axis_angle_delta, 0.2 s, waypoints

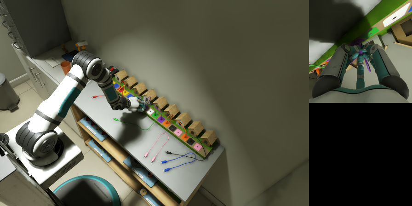R 705 27 61, 78 -18 -61, 61 -5 79, 12, tips 0 -13 147, 13 -4 147, 8 13 147, -8 12 147, -13 -4 147. Base. Camera 17 -603 1203, 51 39 -77, 66 -75 6

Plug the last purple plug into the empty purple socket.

position: -0.2 0.0 -0.3; rotation: -0.01 0.99 -0.12 0.8; gripper: 0.0; thumb: 0.0 0.0 0.0; index: 0.0 0.0 0.0; middle: -0.7 -0.4 -0.4; ring: 0.7 -0.2 -0.3; little: 0.0 0.0 0.0
base: 0.0 0.0 0.0
